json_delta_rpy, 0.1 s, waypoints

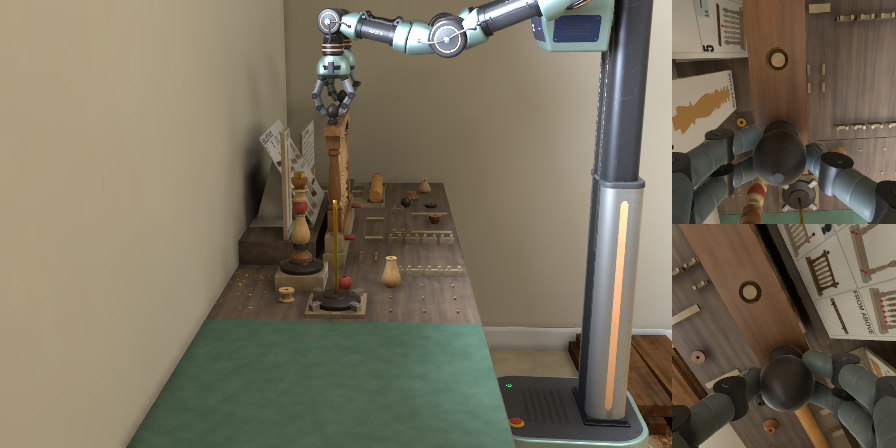R 690 -266 420, 0 0 -100, 93 -36 0, 25, tips 0 -22 145, 12 20 146, -12 21 146. L 672 108 421, 0 0 -100, -100 6 0, 26, tips 0 21 145, 12 -22 146, -12 -23 146. Base. Camera 402 2225 681, 12 -96 -26, -99 -12 -1

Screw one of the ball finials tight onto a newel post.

{"right": {"position": {"x": 0.4, "y": -0.5, "z": -0.3}, "rotation": {"roll": 0.0, "pitch": 0.0, "yaw": -13.4}, "grip": 0.09, "thumb": {"thumb_x": 0.0, "thumb_y": 23.5, "thumb_z": -10.0}, "index": {"index_x": 0.0, "index_y": -17.6, "index_z": -6.4}, "middle": {"middle_x": 0.0, "middle_y": -20.2, "middle_z": -7.0}}, "left": {"position": {"x": 0.9, "y": -0.8, "z": 0.0}, "rotation": {"roll": -0.2, "pitch": -0.1, "yaw": -15.7}, "grip": 0.09, "thumb": {"thumb_x": 0.0, "thumb_y": -24.8, "thumb_z": -11.7}, "index": {"index_x": 0.0, "index_y": 19.8, "index_z": -7.2}, "middle": {"middle_x": 0.0, "middle_y": 18.9, "middle_z": -7.2}}, "base": {"forward": 0.1, "left": -0.2, "turn_left": 0.0}}
